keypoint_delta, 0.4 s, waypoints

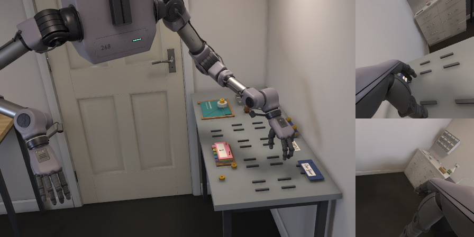R -420 681 950, 0 100 0, 53 0 -85, 96, tips 15 -12 123, 26 105 124, 5 106 125, -16 106 122, -40 102 103. L 342 835 1314, -2 100 0, -46 -1 89, 77, tips 15 0 124, 25 -92 125, 5 -93 125, -11 -40 66, -27 -38 59. Base. Camera 1709, -4 45 89, 100 8 0

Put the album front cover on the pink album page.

R500500500 L559500472457501459551500543t500500500i500500500r500500500l500500499 B500500500
